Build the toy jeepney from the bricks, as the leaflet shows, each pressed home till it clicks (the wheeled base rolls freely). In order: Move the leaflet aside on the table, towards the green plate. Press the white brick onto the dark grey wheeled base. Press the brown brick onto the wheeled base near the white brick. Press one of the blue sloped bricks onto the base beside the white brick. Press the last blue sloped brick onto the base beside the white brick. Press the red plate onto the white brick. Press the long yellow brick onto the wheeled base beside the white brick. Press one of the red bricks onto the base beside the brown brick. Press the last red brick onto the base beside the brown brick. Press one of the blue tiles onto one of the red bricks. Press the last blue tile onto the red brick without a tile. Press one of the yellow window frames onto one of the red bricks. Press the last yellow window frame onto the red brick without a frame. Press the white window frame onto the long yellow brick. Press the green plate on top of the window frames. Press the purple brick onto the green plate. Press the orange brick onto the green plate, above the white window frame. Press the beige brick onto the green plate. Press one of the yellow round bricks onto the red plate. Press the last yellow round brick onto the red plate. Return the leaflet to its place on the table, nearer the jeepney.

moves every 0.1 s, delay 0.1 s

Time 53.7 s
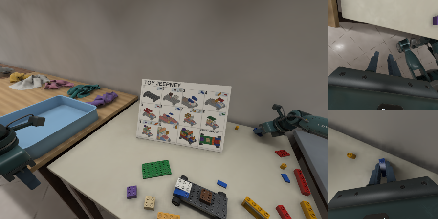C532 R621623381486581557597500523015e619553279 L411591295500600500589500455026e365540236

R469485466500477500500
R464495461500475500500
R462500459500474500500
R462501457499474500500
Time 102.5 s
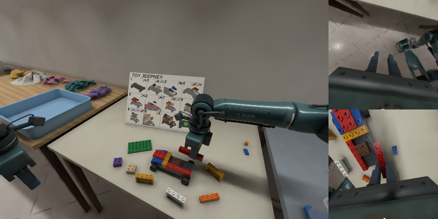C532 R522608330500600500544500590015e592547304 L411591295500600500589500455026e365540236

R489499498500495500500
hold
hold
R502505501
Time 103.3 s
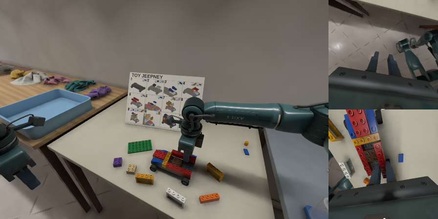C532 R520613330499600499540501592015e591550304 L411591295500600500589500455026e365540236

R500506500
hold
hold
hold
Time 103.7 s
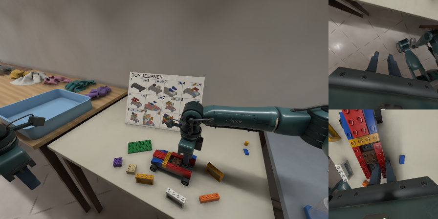C532 R520615330499600499540501592015e591550304 L411591295500600500589500455026e365540236

R499500500500501500500
R497501499
R498502499
R499505500
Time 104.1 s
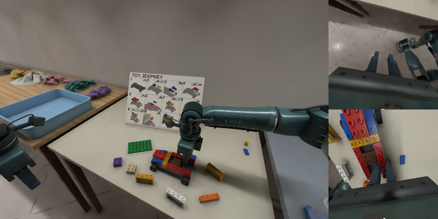C532 R519615329499600499541501591015e590551305 L411591295500600500589500455026e365540236

R500510500e497502501
R500515500e497502501
R502516499e499505500
R502512499
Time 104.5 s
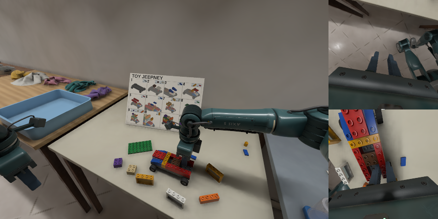C532 R519617330498600500541501591015e590551305 L411592296500600500589500455026e365541237

R502507499
R502501499
R502500499
hold
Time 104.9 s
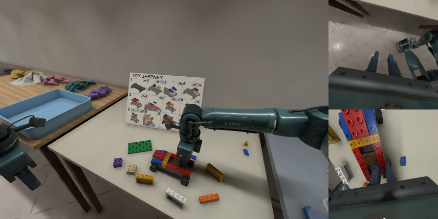C532 R519617329499600500541501591015e590551305 L411592295500600500589500455026e365541236

hold
hold
R500500500500500499510
R500500500500500499507
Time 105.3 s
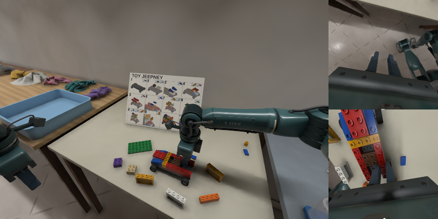C532 R519617329499600500541501591016e590551305 L411592295500600500589500455026e365541236

hold
R500500500
hold
hold
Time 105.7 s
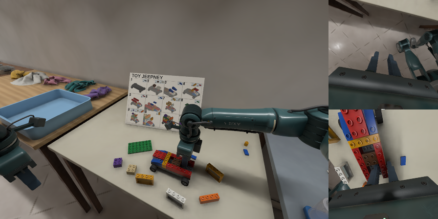C532 R519617329500600499541501591022e590551305 L411592295500600500589500455026e365541236

R500482500
R503466501500502500500
R520474506500512500500
R539494511500522500513
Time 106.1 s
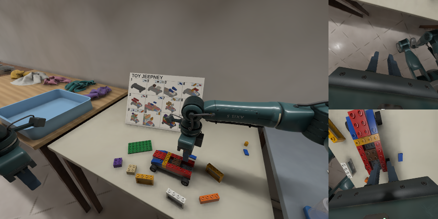C532 R523608331500600500547500588022e593547304 L411592295500600500589500455026e365541236

R549505513500527500500
R550505513500527500500
R550505514500527500500
R549505514500527500500
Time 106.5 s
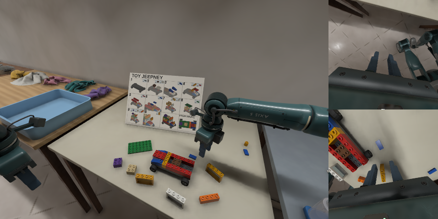C532 R543610336499600500577501563035e606548295 L411592295500600500589500455026e365541236

R549505514500527500500e521497481
R549504514500527500500e519497481
R549504514500527500500
R549505513500527499500
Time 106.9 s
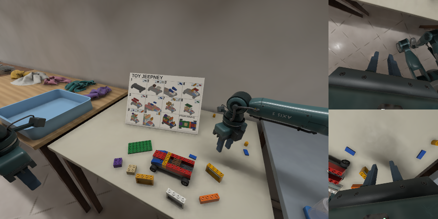C532 R564612342499600499596501528035e614548287 L411592295500600500589500455026e365541236

R549505513501527499500
R549505514501527500500
R549504514500525500500
R546504513500521500500
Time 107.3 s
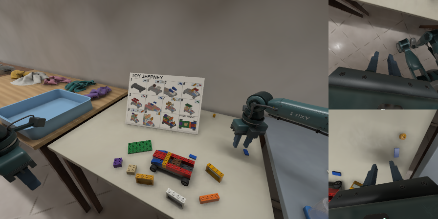C532 R585614348499600500599501489035e618549282 L411592295500600500589500455026e365541236

R528503508500512499500
R510501502
R500500500
hold
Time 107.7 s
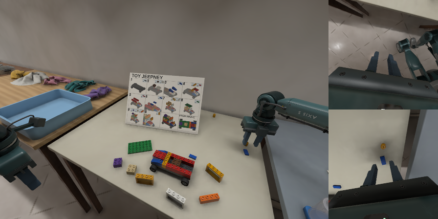C532 R593614350500600500598500478035e619549281 L411592295500600500589500455026e365541236

R500503501
R499516502
R500529503
R500528502
